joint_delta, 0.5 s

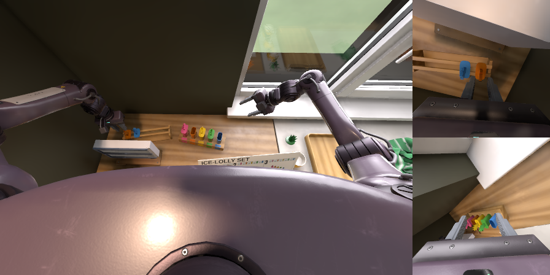R joints 34 39 -32 68 -73 -5 125, 548 -199 223, 15 61 -78, -52 -62 -59, 65. L joints 71 57 -109 67 -54 3 -67, 474 448 148, 0 0 -100, -18 98 0, 26. Torso joints 922. Base. Head 0 66. Camera 116 1 849, 40 0 -92, 0 -100 0

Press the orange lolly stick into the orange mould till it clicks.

R501500500499500500500500 L466468497453530511493500 B500500500
